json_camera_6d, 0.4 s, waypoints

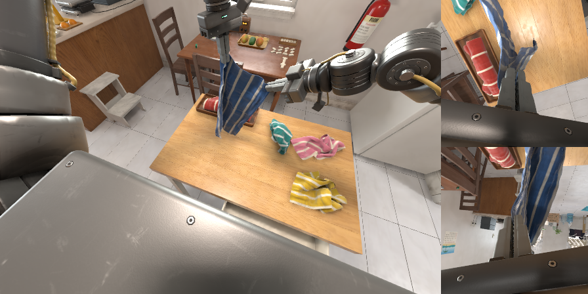R 166 -200 488, -59 -18 79, -49 86 -17, 2. L 14 -286 473, 15 58 80, -83 51 -21, 2. Base. Camera 1519, 0 -54 -84
{"right": {"position": [0.166, -0.200, 0.488], "rotation": [0.647, 0.483, 0.590, -0.488, 0.857, -0.165], "gripper": 0.002}, "left": {"position": [0.014, -0.286, 0.473], "rotation": [0.536, 0.631, -0.561, -0.830, 0.515, -0.214], "gripper": 0.002}, "base": [0.000, 0.000, 0.000]}

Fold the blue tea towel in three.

{"right": {"position": [0.176, -0.226, 0.472], "rotation": [0.649, 0.544, 0.532, -0.438, 0.839, -0.323], "gripper": 0.000}, "left": {"position": [0.005, -0.297, 0.487], "rotation": [0.401, 0.710, -0.579, -0.905, 0.404, -0.131], "gripper": 0.002}, "base": [0.000, 0.000, 0.000]}
